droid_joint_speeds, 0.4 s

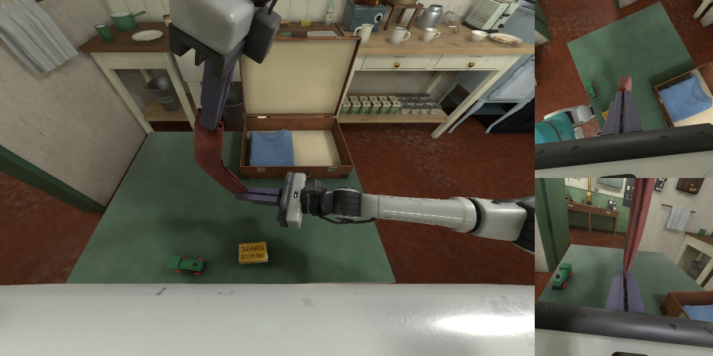R joints 54 45 -94 116 -153 0 -156, 381 71 142, 23 94 -24, 97 -23 4, 4. L joints 141 8 -111 96 127 -99 147, 384 90 382, 11 39 -91, 96 -27 0, 4. Torso joints 402. Base. Head 0 55. Camera 142 0 560, 57 0 -82, 0 -100 0

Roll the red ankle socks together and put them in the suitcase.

[0.00, 0.00, 0.00, 0.00, 0.00, 0.00, 0.00, 1.00, 0.00, 0.00, 0.00, 0.00, 0.00, 0.00, 0.00, 1.00, 0.000, 0.000, 0.000, 0.000, 0.00, 0.00]
